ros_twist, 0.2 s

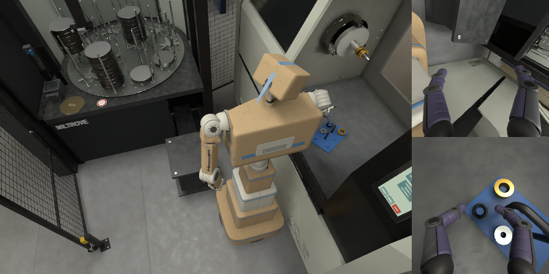R 218 -643 921, -19 -62 -77, -96 29 0, 55, tips 0 -36 146, 0 35 147. L 147 267 775, 79 -12 -60, 59 40 70, 126, tips 0 75 146, 0 -74 147. Base. Camera -732 432 2433, 57 -9 -82, -24 -97 -6

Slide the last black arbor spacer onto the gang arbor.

right_twist: {linear: {x: 0.001, y: -0.006, z: -0.077}, angular: {x: 0.00, y: 0.00, z: 0.00}}
right_gripper: {position: 0.055}
right_thumb: {thumb_x: 0.000, thumb_y: 0.000, thumb_z: 0.000}
right_index: {index_x: 0.000, index_y: 0.000, index_z: 0.000}
left_twist: {linear: {x: -0.001, y: 0.002, z: -0.001}, angular: {x: 0.00, y: 0.00, z: 0.00}}
left_gripper: {position: 0.126}
left_thumb: {thumb_x: 0.000, thumb_y: 0.000, thumb_z: 0.000}
left_index: {index_x: 0.000, index_y: 0.000, index_z: 0.000}
cmd_vel: {linear: {x: 0.000, y: 0.000}, angular: {z: 0.00}}
